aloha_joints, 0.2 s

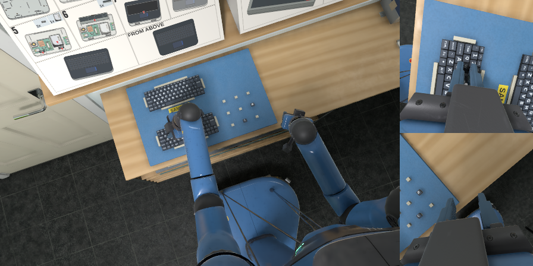R joints -14 -14 123 -17 -91 42, 416 -200 113, 37 -22 -90, -51 -86 0, 45. L joints -7 15 78 -23 -96 95, 521 251 38, -1 40 -92, 100 1 0, 13. Torso joints 790. Base. Camera 258 192 1342, 17 -4 -98, -32 -95 -2
[-0.121, 0.254, 1.370, -0.409, -1.674, 1.665, 0.14, -0.246, -0.240, 2.153, -0.303, -1.586, 0.725, 0.48, 0.790, 0.000, 0.000, 0.000]

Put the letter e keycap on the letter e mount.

[-0.121, 0.252, 1.362, -0.408, -1.662, 1.672, 0.00, -0.245, -0.240, 2.153, -0.303, -1.586, 0.725, 0.48, 0.790, 0.000, 0.000, 0.000]
